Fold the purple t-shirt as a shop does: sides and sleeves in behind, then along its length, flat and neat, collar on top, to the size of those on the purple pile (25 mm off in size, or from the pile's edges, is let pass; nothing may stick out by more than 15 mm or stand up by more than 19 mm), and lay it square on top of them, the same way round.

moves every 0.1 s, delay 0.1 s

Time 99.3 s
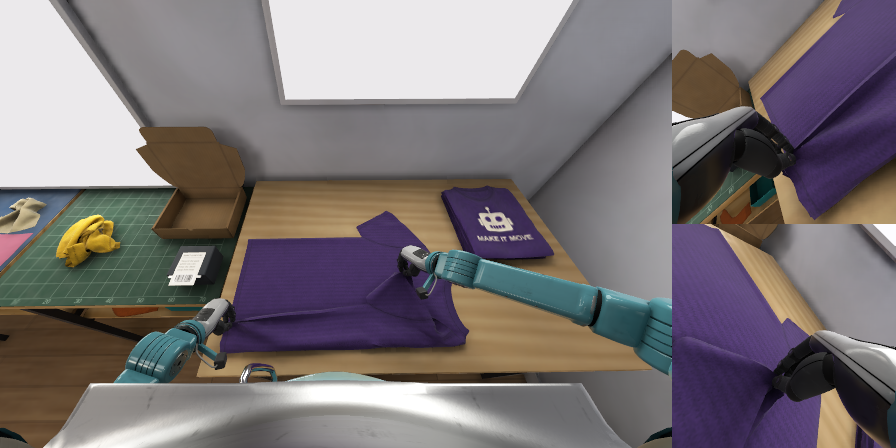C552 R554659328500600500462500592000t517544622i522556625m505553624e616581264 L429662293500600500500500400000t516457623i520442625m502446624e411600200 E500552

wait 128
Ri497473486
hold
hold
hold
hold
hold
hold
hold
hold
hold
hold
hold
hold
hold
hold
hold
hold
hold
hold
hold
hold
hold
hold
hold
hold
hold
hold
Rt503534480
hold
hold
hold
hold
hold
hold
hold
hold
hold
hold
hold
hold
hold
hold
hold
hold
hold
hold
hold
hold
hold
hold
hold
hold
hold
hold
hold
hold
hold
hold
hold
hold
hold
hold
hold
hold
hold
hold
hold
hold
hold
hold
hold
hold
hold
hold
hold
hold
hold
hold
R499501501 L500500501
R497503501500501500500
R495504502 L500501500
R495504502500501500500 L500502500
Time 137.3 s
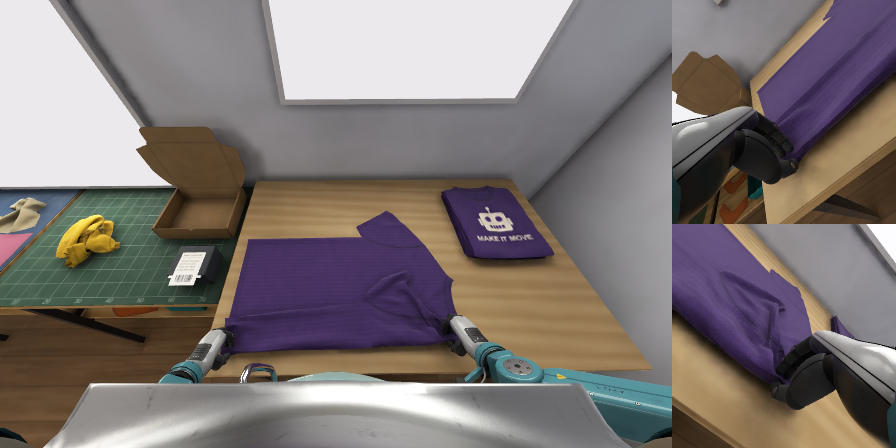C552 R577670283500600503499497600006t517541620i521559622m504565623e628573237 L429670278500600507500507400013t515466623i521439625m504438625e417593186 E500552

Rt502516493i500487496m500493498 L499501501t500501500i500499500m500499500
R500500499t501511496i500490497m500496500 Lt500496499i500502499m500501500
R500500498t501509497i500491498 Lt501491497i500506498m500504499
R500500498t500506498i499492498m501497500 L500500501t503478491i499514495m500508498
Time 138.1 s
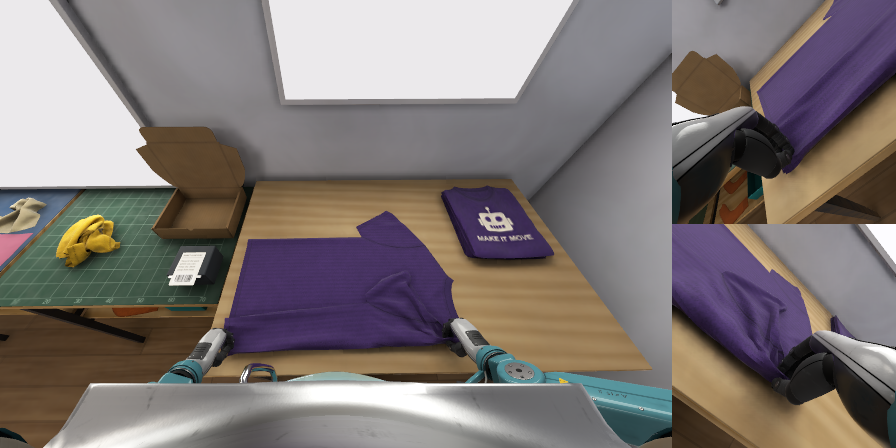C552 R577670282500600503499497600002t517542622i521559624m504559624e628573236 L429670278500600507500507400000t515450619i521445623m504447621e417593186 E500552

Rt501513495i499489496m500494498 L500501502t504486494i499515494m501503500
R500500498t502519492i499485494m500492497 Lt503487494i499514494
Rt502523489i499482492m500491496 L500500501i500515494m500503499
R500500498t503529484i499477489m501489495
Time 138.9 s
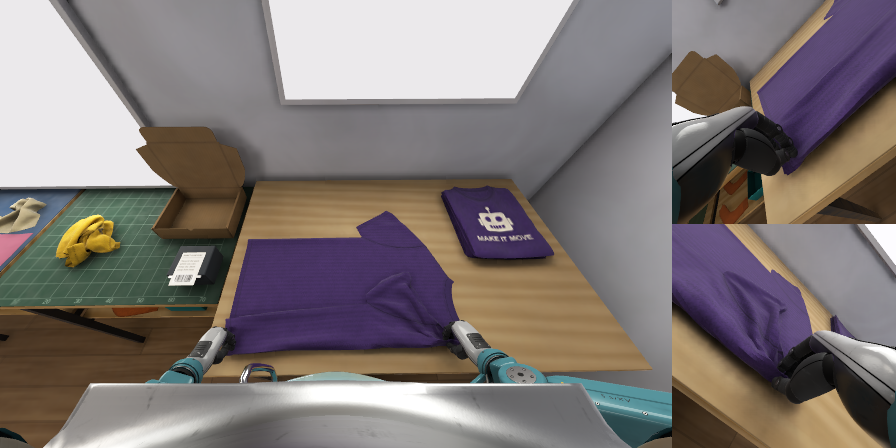C552 R577669280500600503499497600000t517543622i522558625m505557625e629573236 L429670279500600507500507400000t515447618i523452622m504448623e417594187 E500552

Li497517491
Lt501509506i500497503m500501502
Rt504532482i500474487 Li499497503
Li499499502m500502502
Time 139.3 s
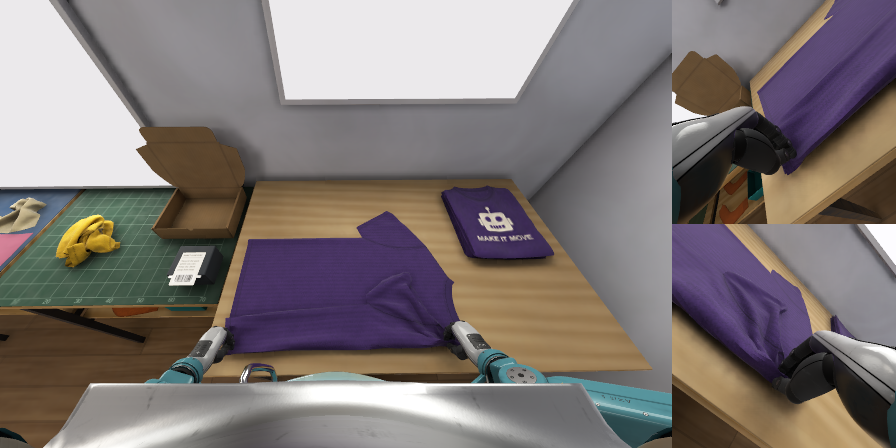C552 R577669280500600503499497600000t516543622i520558625m504556625e629573235 L429670279500600507500507400000t514449621i522450624m504448624e417594187 E500552

Lt502504503i499503500m500504501
Li499504499m500505500
L500502499t502500501i499505498m500502499
Lt504485493i498516493m501508496
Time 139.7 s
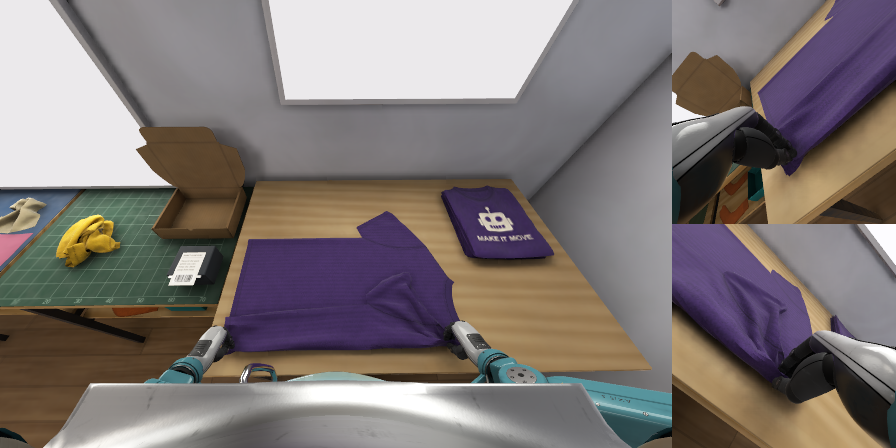C552 R577669280500600503499497600000t516543622i520558625m504557625e629573235 L429670280500600507500507400000t513450623i522450626m504450626e416594187 E500552

Lt506472483i496525487m502513492
L500499499t508468479i497528484m502515491
L499496499
L499494500t508470481i497524486
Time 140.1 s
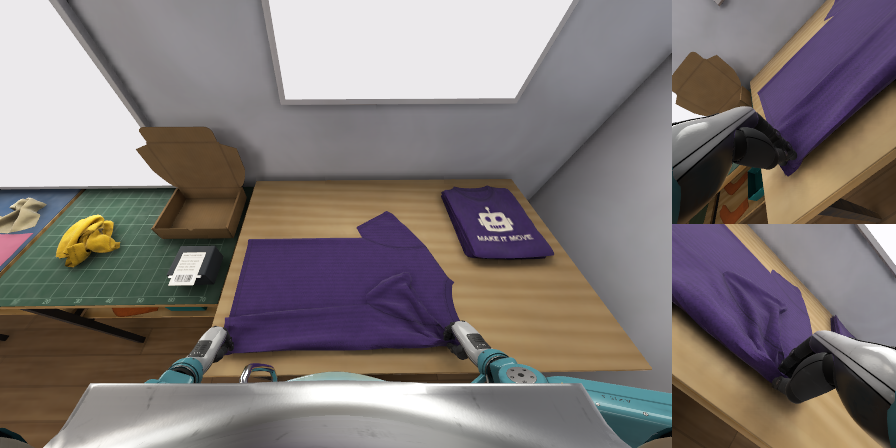C552 R577669280500600503499497600000t516543622i520558625m504557625e629573235 L429669279500600507500507400000t513447621i521454624m502450625e417594187 E500552

L500494500t507471482
L500495500t506481489i498515492m502510495
L500497500t503497498i499503498m501504498
L501498500t502516503i501489502m501494500
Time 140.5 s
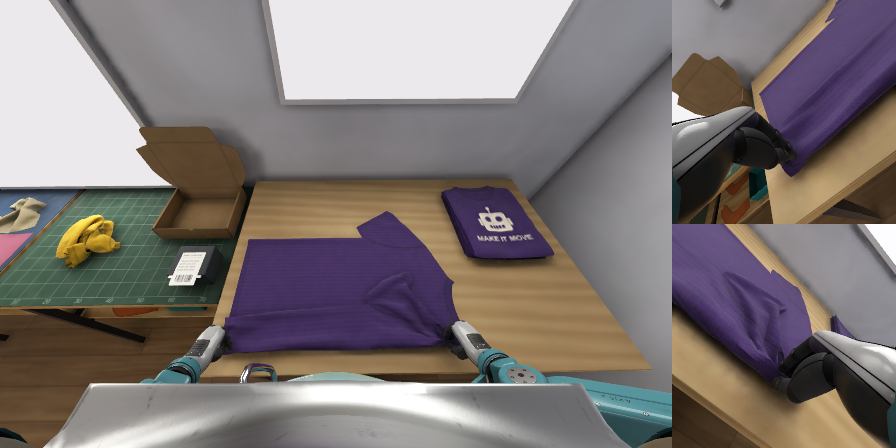C552 R577669280500600503499497600000t516543622i520558625m504557625e629573235 L429667279500600507500507400000t513447621i521454624m502449625e416593186 E500552

L501498500t502511503i501493502m501498500
Lt502517503i502489502m501494500
L500499500t501514503i502492502m500497501
L500498500499500500500t500520503i502486503m499491501
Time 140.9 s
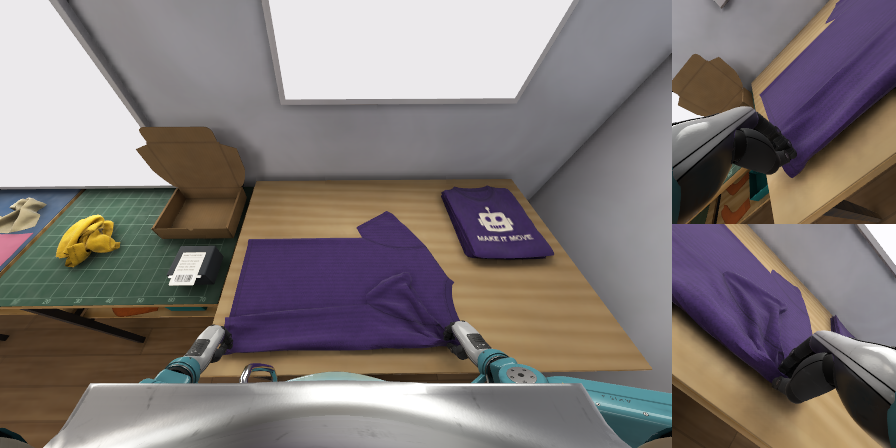C552 R577669280500600503499497600000t516543622i520558625m504557625e629573235 L429666279500600507500507400000t513449620i522452623m503447624e416593186 E500552

Lt500516504i503489504m500495502
L501498501t501514502i500489502m501492501
L501498501t501504501i499497500m501498500
Lt501508500i499493499m501493499
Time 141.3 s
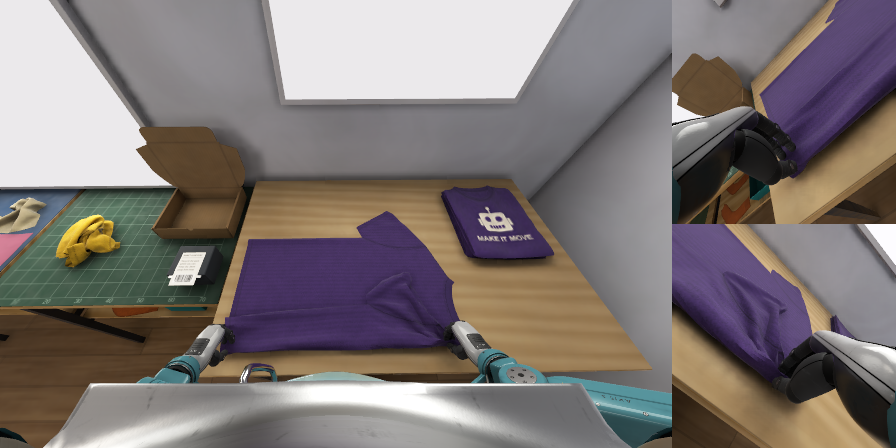C552 R577669280500600503499497600000t516543622i520558625m504557625e629573235 L430665279500600506500506400015t513468623i524438627m504438626e416593186 E500552

L500499500t501501500i499499499m500499499
L500498500t501506500i499494499m500494500
L501498500t501502500i499498499m500498500
L501498500499500500500t501507501i499493500m500493500
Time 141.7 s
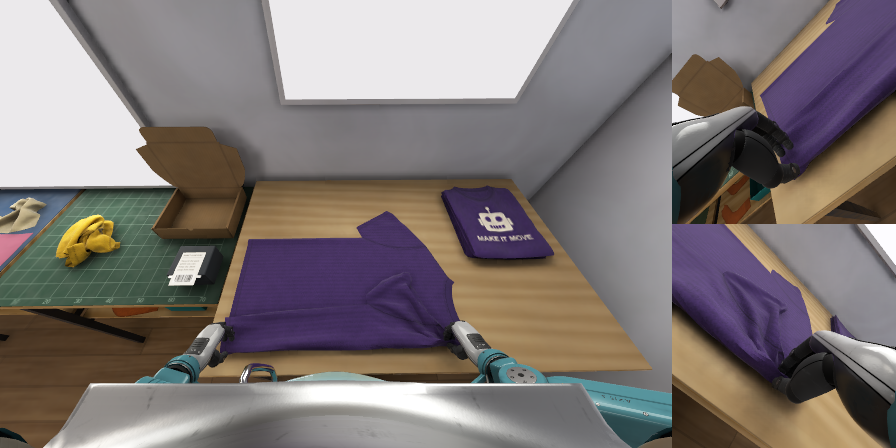C552 R577669280500600503499497600000t516543622i520558625m504557625e629573235 L430665279500600506500506400024t514473624i522433626m504434626e416592186 E500552

Lt501508501i499492500m500492500
hold
Lt500504500
hold
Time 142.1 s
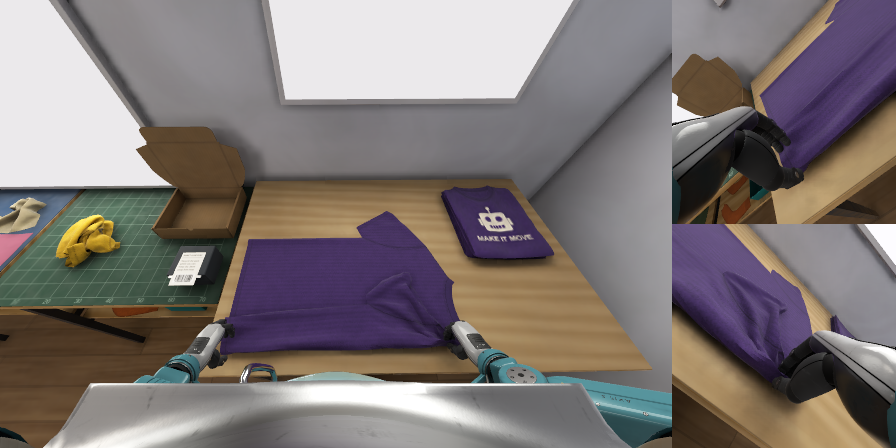C552 R577669280500600503499497600000t516543622i520558625m504557625e629573235 L430664279500600505500505400040t515480625i521425626m504425626e416592186 E500552

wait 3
L504501501
L508503501
L511504501
L510504501
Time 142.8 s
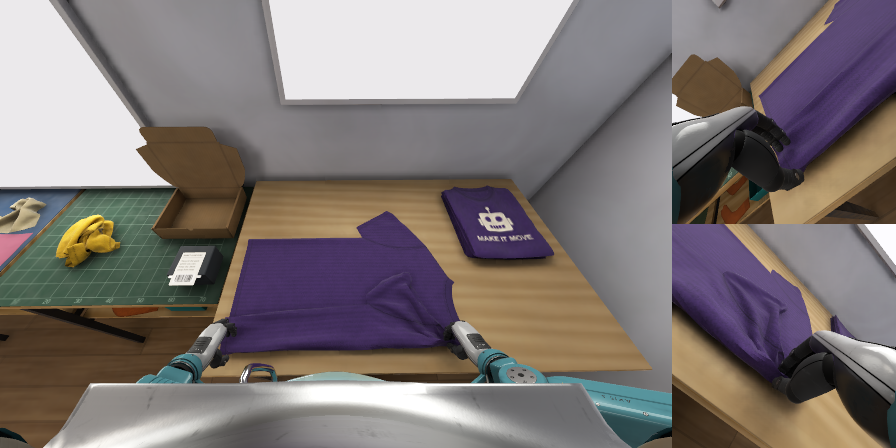C552 R577669280500600503499497600000t516543622i520558625m504557625e629573235 L432665280500600505500505400041t515481624i521425626m504425626e417593186 E500552

L506505501
L502506501
L501506501
L501505500
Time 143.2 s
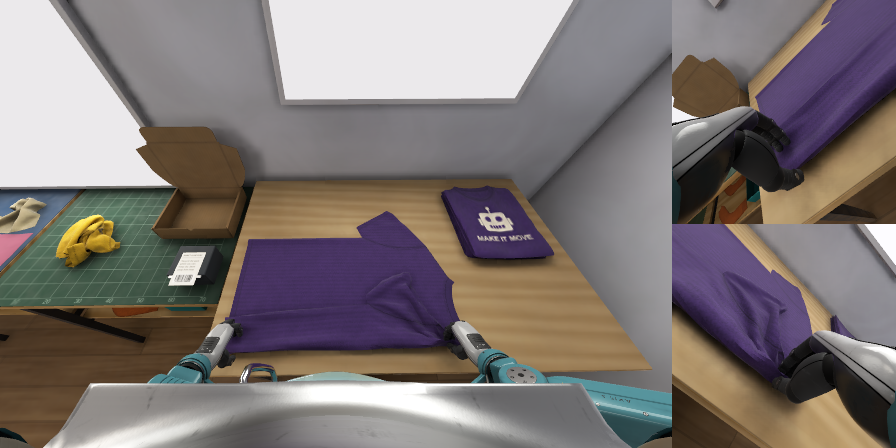C552 R577669280500600503499497600000t516543622i520558625m504557625e629573235 L434667280500600505500505400041t515481624i521425626m504425626e420595187 E500552

L501505500
L500505500
hold
L500501500
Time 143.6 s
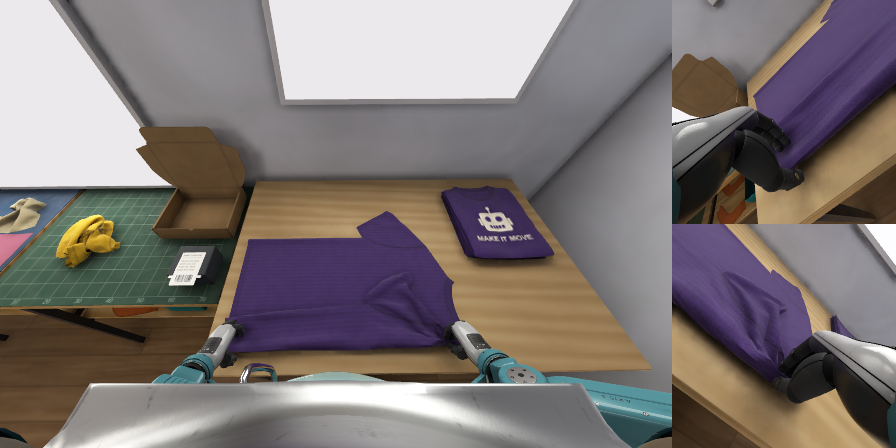C552 R577669280500600503499497600000t516543622i520558625m504557625e629573235 L434669280500600505500505400041t515481624i521425626m504425626e421596187 E500552

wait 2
Lt500499500i500502500m500502500
L500500499t500497500i500503500m500503500
L500500498t500495499m500502499
L500500498t501486498i500508499m500504499
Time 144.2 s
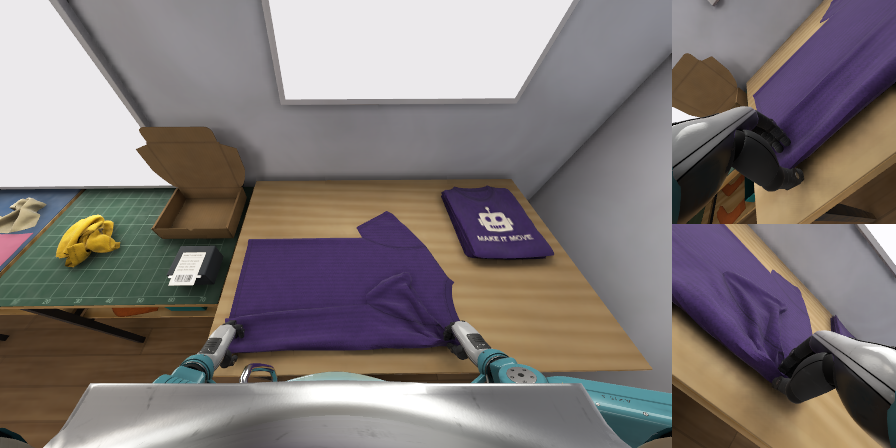C552 R577669280500600503499497600000t516543622i520558625m504557625e629573235 L435669280500600505500505400038t515480624i521427626m504427626e421596187 E500552

L500500498t500499500i500501500m500501500
Lt501491498i500508498m500504499
L500500498t502479493i499516495m501510497
Lt504466485i499524491m501514495
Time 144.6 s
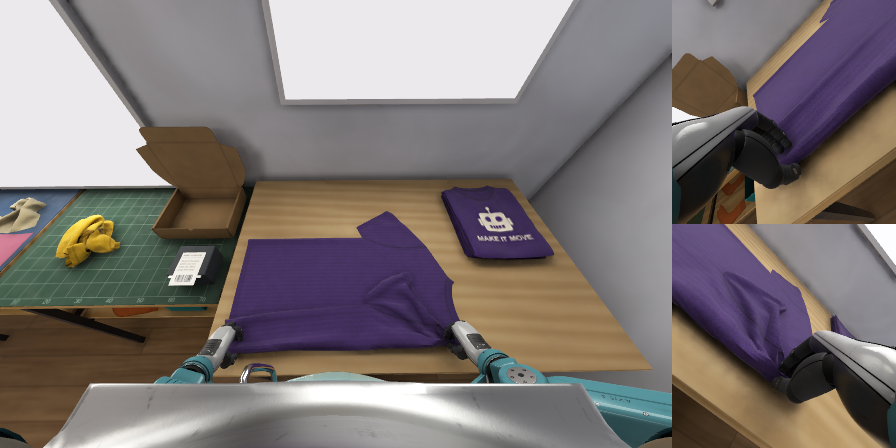C552 R577669280500600503499497600000t516543622i520558625m504557625e629573235 L434669279500600505500505400024t516470623i521433624m504430624e421595187 E500552

L500500498t503471487i499520493m500512497
L500500498t502481491m500508498
L500500498t502484493i500514495m500505499
L500500498t502485494i500514495m500505499
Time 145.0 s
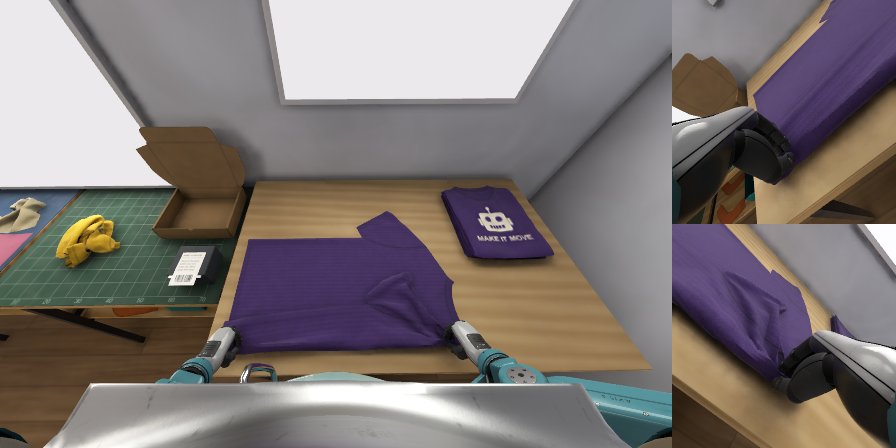C552 R577669280500600503499497600000t516543622i520558625m504557625e629573235 L435669279500600505500505400000t516456619i520442623m504441622e421595186 E500552

Lt501489496i500512497m500504500
L500500498t500491497i500511497
Lt500493498i500509498m500503500
L500500498i500509497m500504499
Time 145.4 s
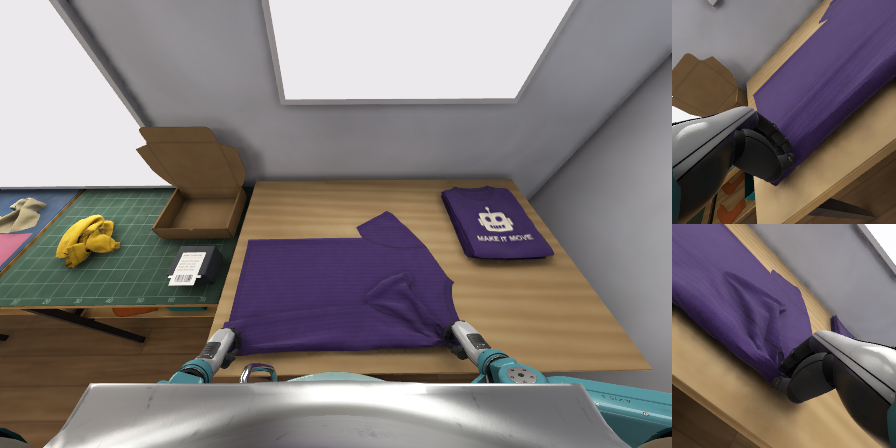C552 R577669280500600503499497600000t516543622i520558625m504557625e629573235 L435669278500600505500505400000t517457621i521443624m504442623e421594186 E500552

Lm500504499
L500500498t501489496i500511496m500505499
Lt501482492i499515494m501507498
L500501498t502477489i499519492m501509496
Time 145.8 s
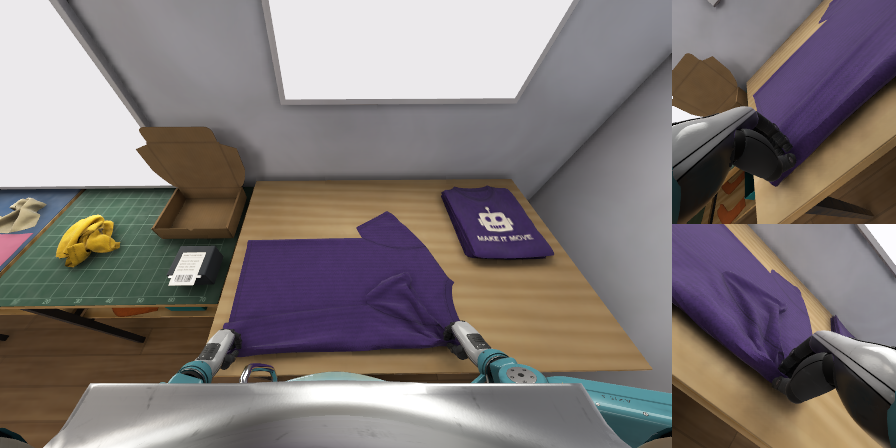C552 R577669280500600503499497600000t516543622i520558625m504557625e629573235 L435669277500600505500505400000t517458621i521443624m504443624e421594185 E500552

L500501498t503472485i499523489m501510495
L500500498t503471484m500511495
L500500498t503470483i499524488
Li499525488m500511495
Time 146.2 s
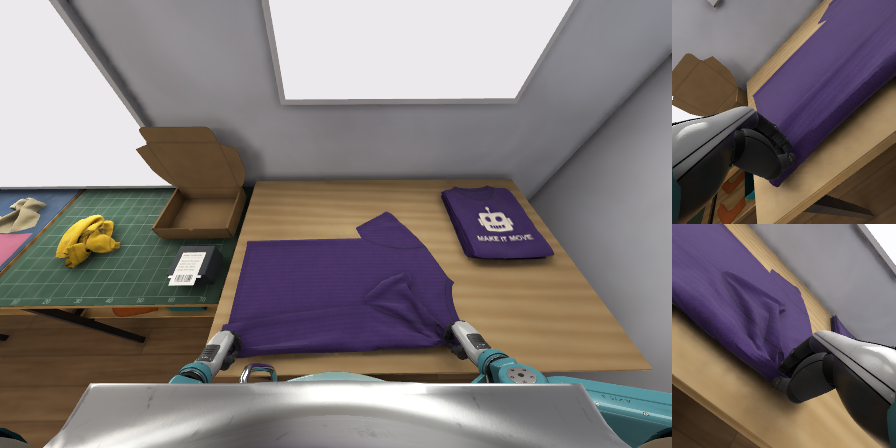C552 R577669280500600503499497600000t516543622i520558625m504557625e629573235 L435669276500600505500505400000t517457622i520443625m504445624e421594185 E500552

Lt503470483m501510495
L500500499t503469482i499527487m501509495
Lm501509496
hold
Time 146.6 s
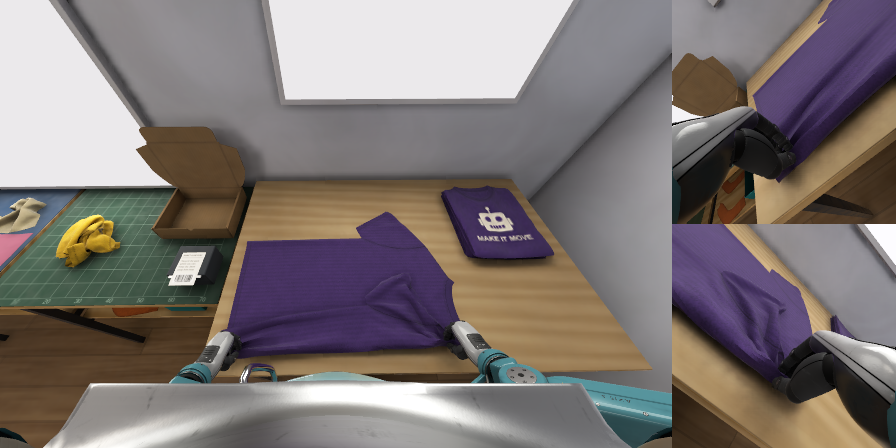C552 R577669280500600503499497600000t516543622i520558625m504557625e629573235 L435669276500600505500505400000t517456622i521443625m504448623e421593184 E500552

Lt503469482
Li498527486
Lt503468482i498528486m501509495
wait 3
R500499500 L500499500t503468481
R500497499 L499497500
R500493499501500500500 L499494501m501509495
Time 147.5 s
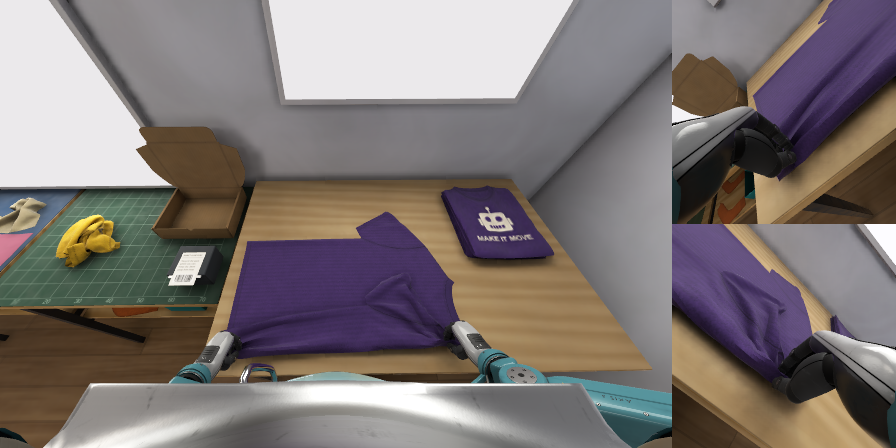C552 R577669280500600503499497600000t516543622i520558625m504557625e629573235 L435669276500600505500505400000t518455622i521443626m504450623e421593184 E500552

R500490499502500500500 L499491501501500500500
R500487499503500500500m501487494 L499487501
R501484499503500500500 L499484501502500500500
R501482498504500500500 L499483501503500500500
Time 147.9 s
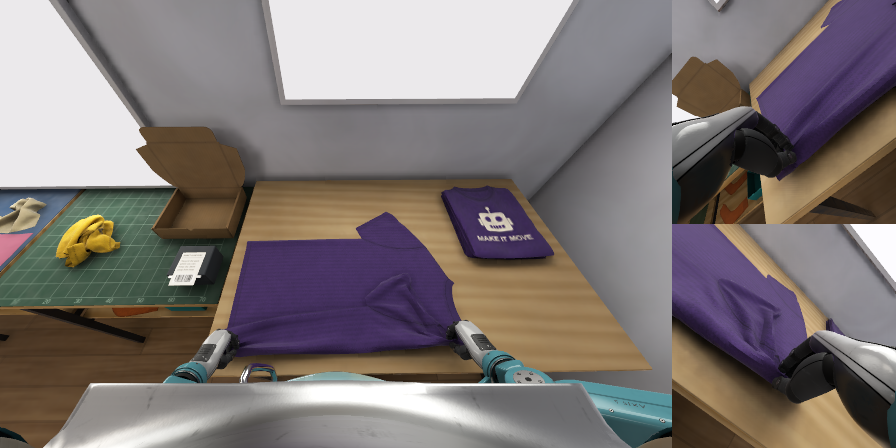C552 R577664280500600506499494600000t516543622i520558625m504557625e630570235 L434664277500600506500506400000t518455622i522443626m505449623e420592183 E500552

R500482498505500500500 L500483500505500500500
R501483498507500500500 L500483501506500500500
R501483498508500500500 L500483501507500500500
R501483497509501500500 L499483500509500500500
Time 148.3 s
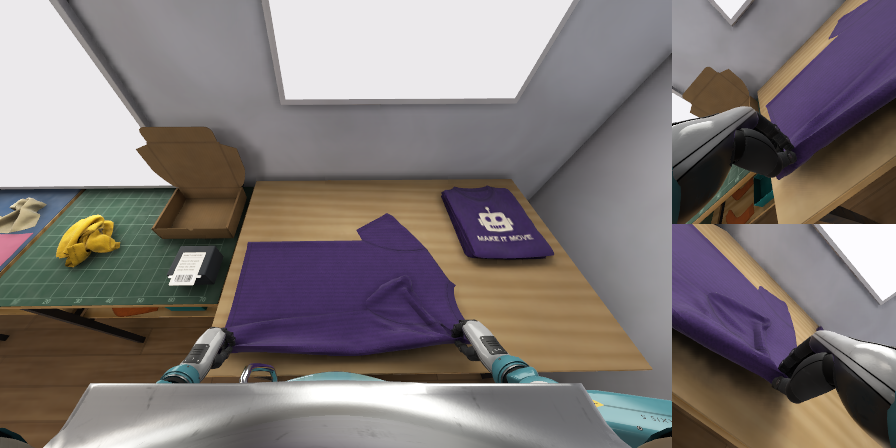C552 R578657279500599514499486599000t516543622i520558625m504556625e632566234 L434657277500599514500514401000t518455622i522443626m505449623e421589180 E500552

R500483497509500500500 L500483500510500500500
R500486498508500500500 L500486500509500500500
R500489498507500500500 L500488500508500501500i497529485
R500493499506500500500 L500492500506500500500
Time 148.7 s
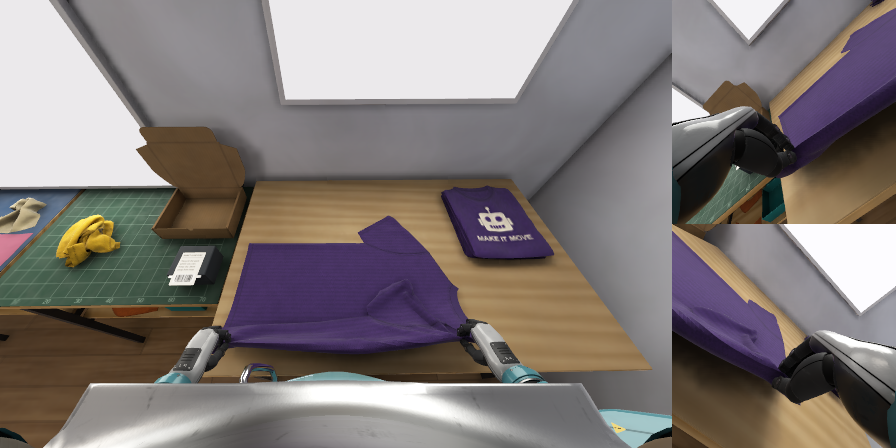C552 R578650279500596526499474596000t516543622i520558625m504557625e633563232 L434651278500596526500526404000t518455622i522443626m505449623e423584176 E500552

R500496499 L500495500504500500500
R500498499501500500500
hold
hold
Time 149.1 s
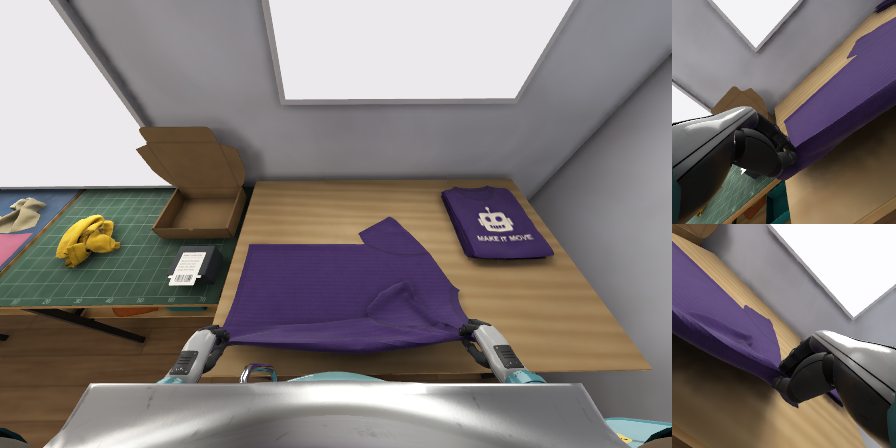C552 R578648279500595530499470595000t516543622i520558625m504557625e633563231 L434649278500595531500531405000t518455622i522443626m505450623e425583174 E500552

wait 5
R500501500 L500501499
R500502499 L500502497
R500503497 L500505495
R500505495 L500507493501500500500
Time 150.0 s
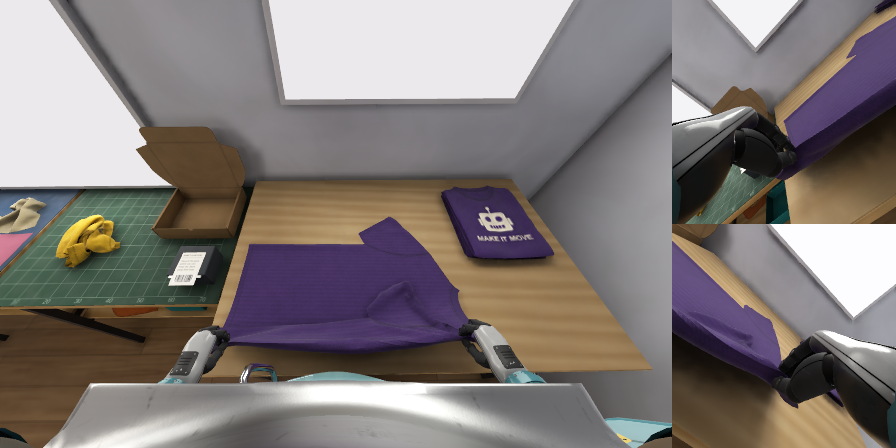C552 R578649279500595530499470595000t516543622i520558625m504557625e633563231 L434649277500595531500531405000t518455622i522443626m505450623e425582174 E500552

R500507494 L500509490502500500500
R500509494 L500512488
R501510493 L501513488501500500500
R500511493 L501514488501500500500
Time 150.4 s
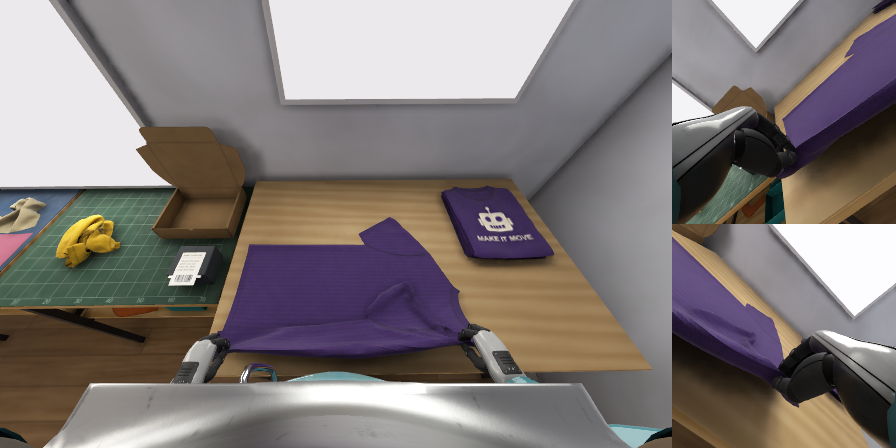C552 R578652276500595530499470595000t516543622i520558625m504557625e632565230 L434653274500595533500533405000t518455622i522443626m505450623e428581172 E500552

R500512493 L500514488501500500500
R500512494 L500515488
R500512494 L500515488
R500512494 L500515489
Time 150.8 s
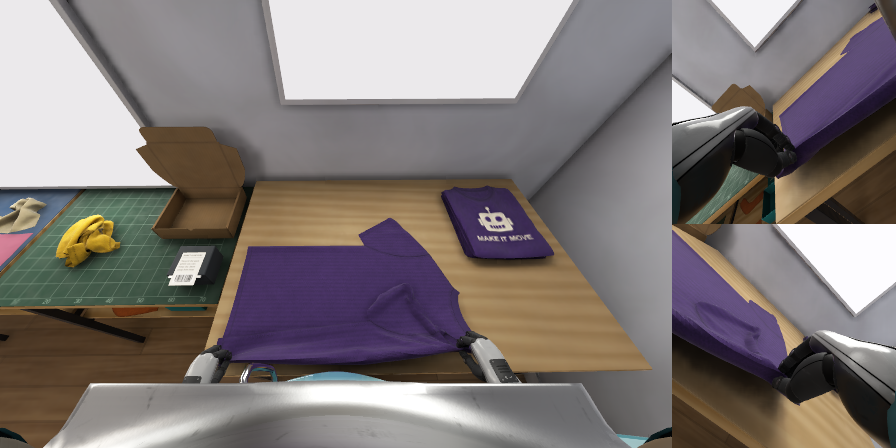C552 R578657274500595531499469595000t516543622i520558625m504557625e631568229 L434659269500594534500534406000t518455622i522443626m505450623e431580171 E500552

R500513495 L500515490
R500512496 L500514491
R500510496 L500512493
R500509497e497506502 L500510494
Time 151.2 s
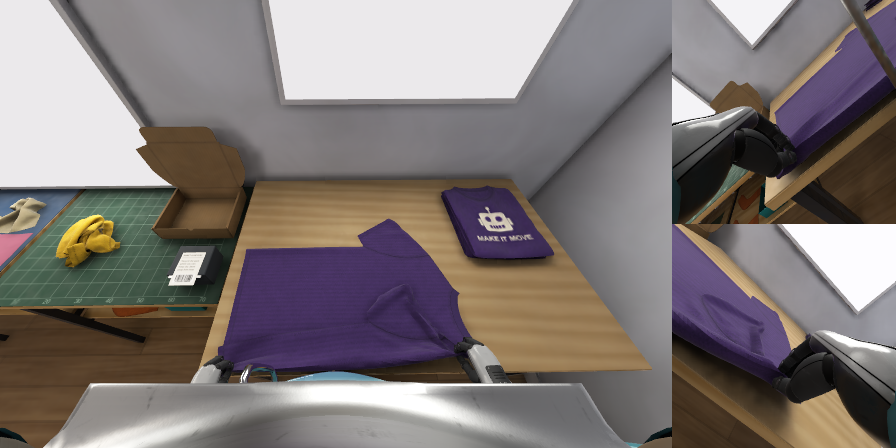C552 R578662272500595531499469595000t516543622i520558625m504557625e629572228 L434665264500594534500534406000t518455622i522443626m505450623e433581171 E500552

R501506498 L500507496
R500503500 L500504498
R500502500 L499502499
hold
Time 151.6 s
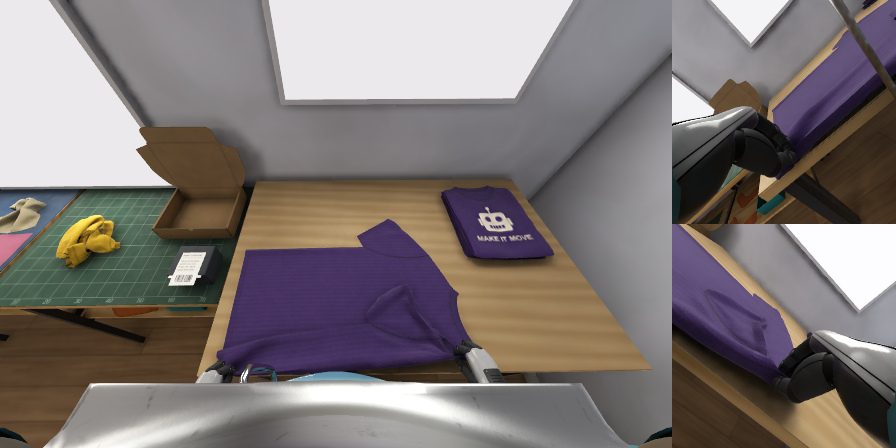C552 R578665271500595530499470595000t516543622i520558625m504557625e628574228 L434668263500594534500534406000t518455622i522443626m505450623e433582172 E500552

hold
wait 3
L500499500t502471484i497526487m500508496
Lt499485493i498516493m499502498
L500498500t497504500i499503498m499494501
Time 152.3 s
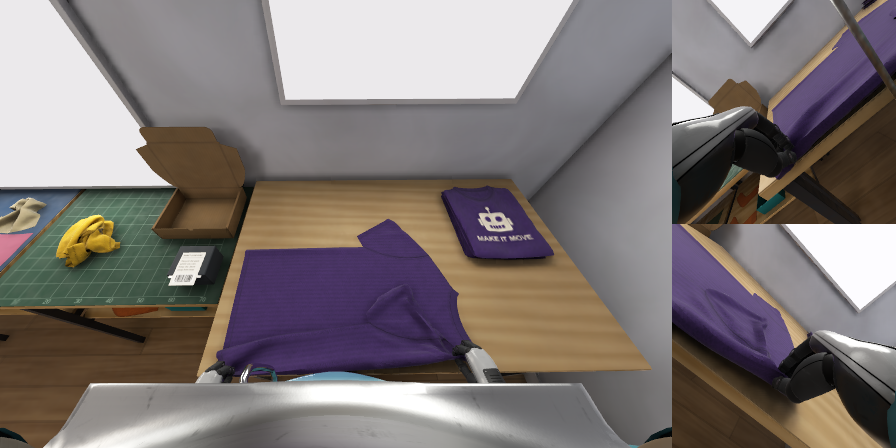C552 R578665271500595530499470595000t516543622i520558625m504557625e628574228 L434668263500594534500534406000t518455622i522443626m505450623e433582172 E500552

L500497500t497508502i499500500m499493502
L500497500t496514503i499495500m500488503
L500498500i499496500m500492502
L500498500t499509501i500493500m500492501
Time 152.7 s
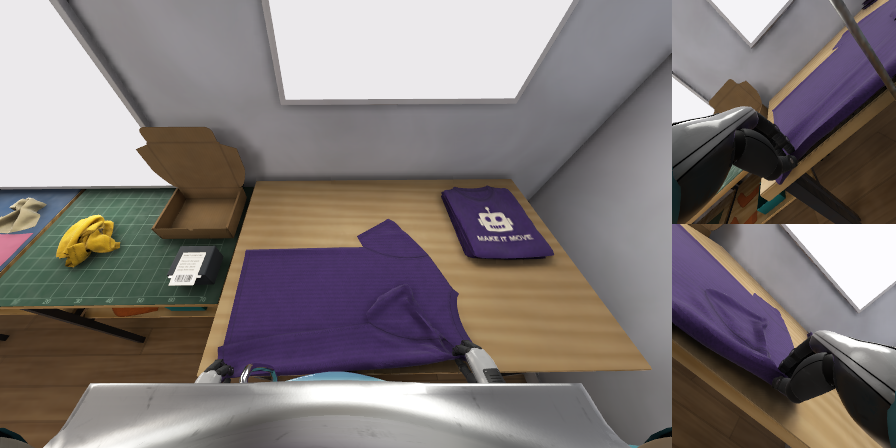C552 R578665271500595530499470595000t516543622i520558625m504557625e628574228 L434667262500594534500534406006t516463624i521442626m504442625e433581172 E500552

L500497500t500501500i500499500m500499500
L500497500t501504499i500494500m500496499
L500498500t501500499i500499500m500500499
L499497499502500500500t500505500i500494500m500495500
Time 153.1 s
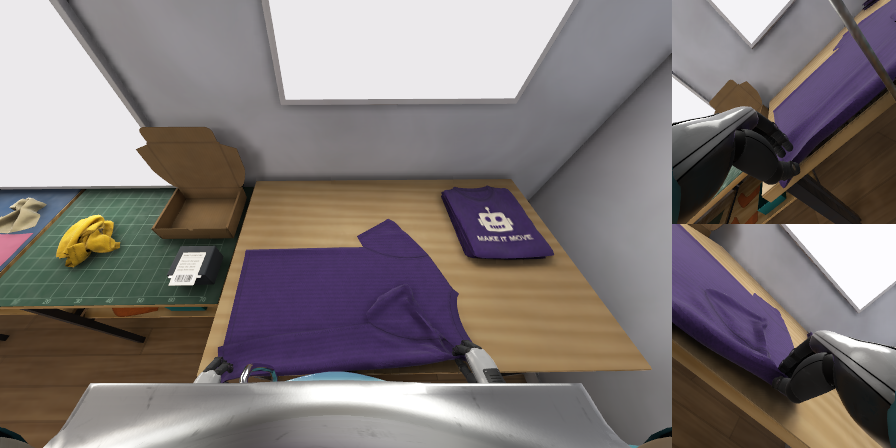C552 R578665271500595530499470595000t516543622i520558625m504557625e628574228 L434666262500594534500534406019t515470625i521437625m504436626e433581171 E500552

L498496497503500500500t500502500i500498500m500498500
L498495495504500500500t500506500i500495500m500494500
L498495496504500500500t500502500i500499500m500498500
L498496496504500500500t500505500i500495500m500495500
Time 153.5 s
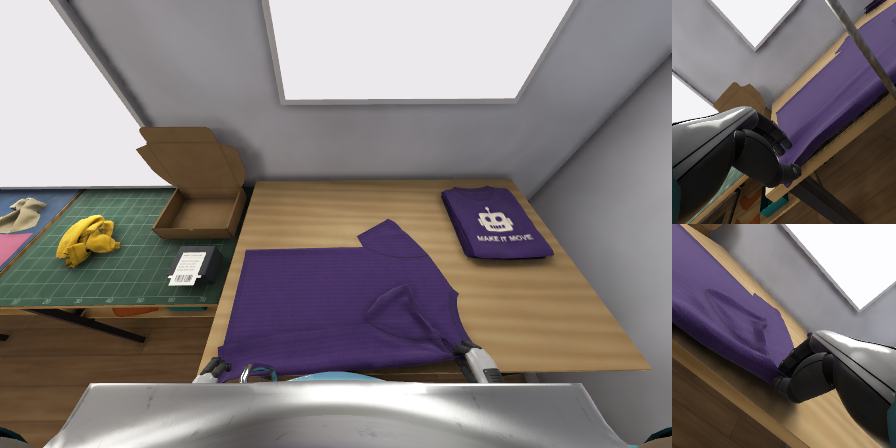C552 R578665271500595530499470595000t516543622i520558625m504557625e628574228 L433665261500593537500537407027t515474624i521432625m504432625e433579170 E500552

L498496496503500500500t500502500i500498500m500498500
L498496496503500500500t500505500i500495500m500495500
L498496496503500500500
L498498497502500500500
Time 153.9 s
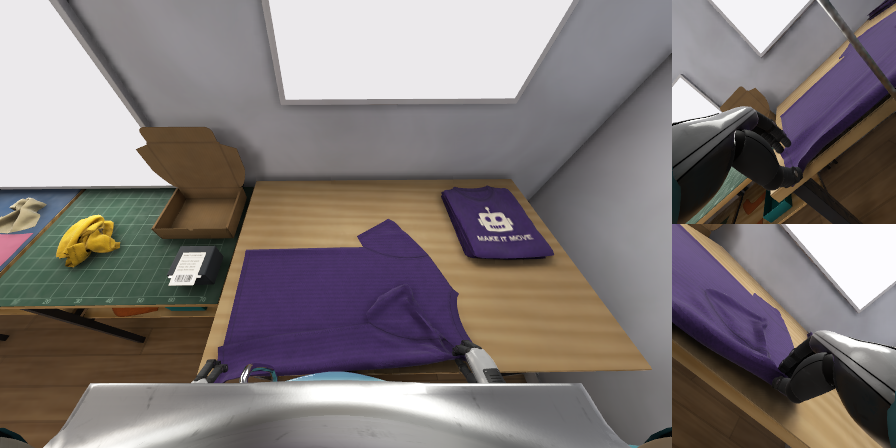C552 R578665271500595530499470595000t516543622i520558625m504557625e628574228 L433663260500591542500542409036t515478624i521428625m504427625e434578169 E500552

L499499499
hold
hold
hold
L500501500501500500500
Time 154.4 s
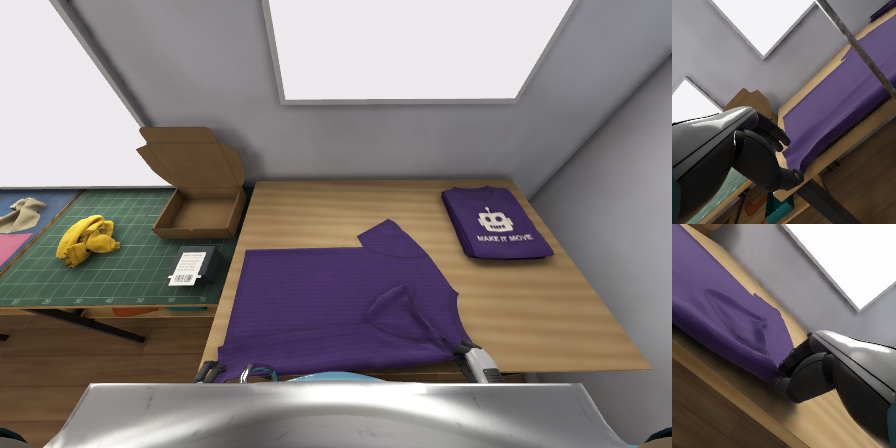C552 R578665271500595530499470595000t516543622i520558625m504557625e628574228 L432662259500590543500543410041t515481624i521425625m504425625e434577169 E500552

L499502500502500500500
L497503499504500500500
L496504498505500500500
L496507498507500500500
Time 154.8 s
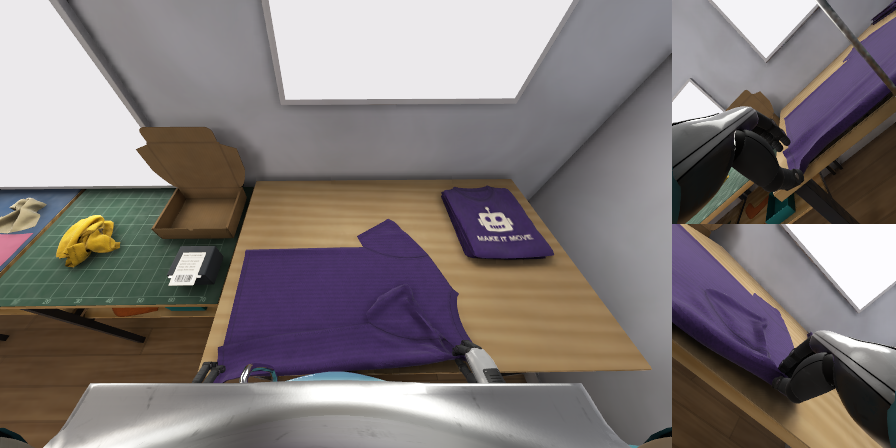C552 R578665271500595530499470595000t516543622i520558625m504557625e628574228 L431663259500588547500547412041t515481624i521425625m504425625e434578169 E500552

L496508498508500500500
L497509498508500500500e508513508
L498509498508500500500e508513509
L499509499509500500500e506514510
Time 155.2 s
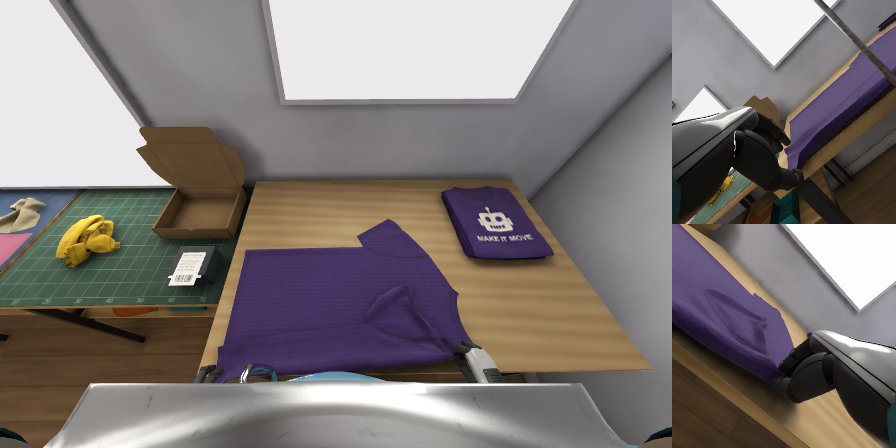C552 R578665271500595530499470595000t516543622i520558625m504557625e628574228 L430666259500582557500557418041t515481624i521425625m504425625e436582172 E500552

L499510500509500500500e503515511
L500510501509500500500e502516512
L500509502508499500500e501515513
L500508506505499500500
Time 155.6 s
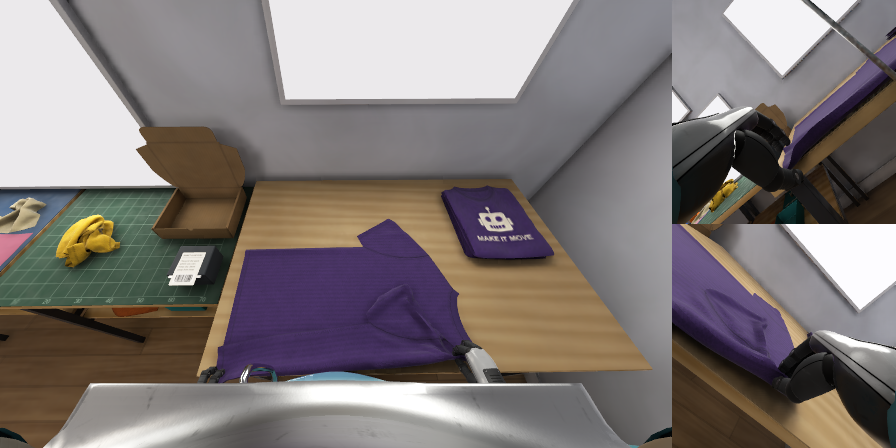C552 R578665271500595530499470595000t516543622i520558625m504557625e628574228 L430669259500574568500568426041t515481624i521425625m504425625e438588176 E500552

L500507510503500500500
L500505511
L500502510
L500500507
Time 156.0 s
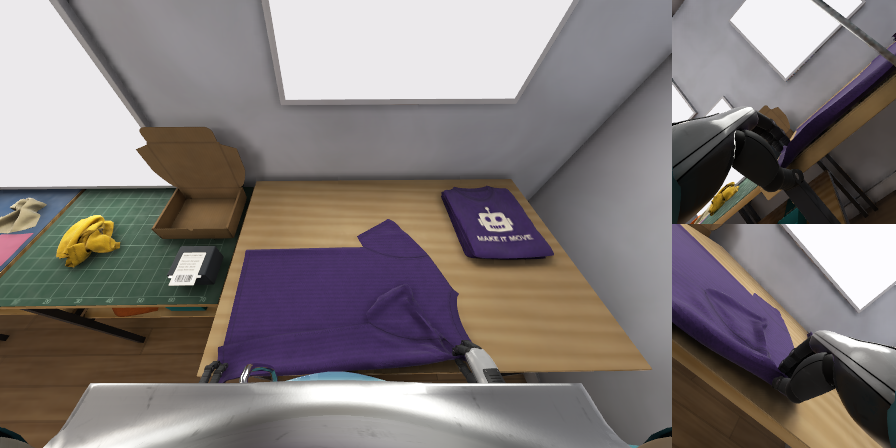C552 R578665271500595530499470595000t516543622i520558625m504557625e628574228 L430672263500571571500571429041t515481624i521425625m504425625e438593181 E500552

L500500504
hold
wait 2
L500499500t500497500i500502500m500501500
L500498499t501491499i500505499m500503499
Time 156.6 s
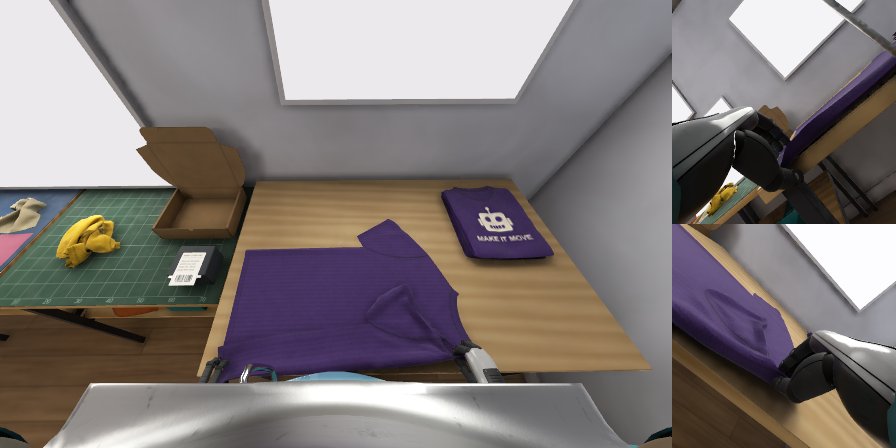C552 R578665271500595530499470595000t516543622i520558625m504557625e628574228 L430672265500571570500570429041t515481624i521425625m504425625e438594182 E500552

L500498498t500498500i500501500m500501500
L500498498t501489498i500507499m500504499
Lt500500501i500501500m500501500
L500499498t500499500i500504500m500504500
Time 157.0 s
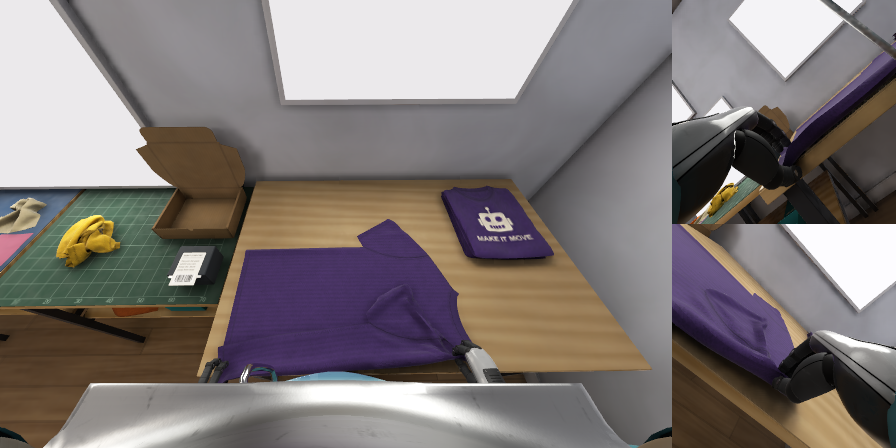C552 R578665271500595530499470595000t516543622i520558625m504557625e628574228 L430671264500571570500570429032t515475624i521429625m504427625e438593181 E500552

L500499498m500504501
L500498498t500498500i500503500
L500498499t500499500i500501500
L500498499t500491498i500506499m500503499
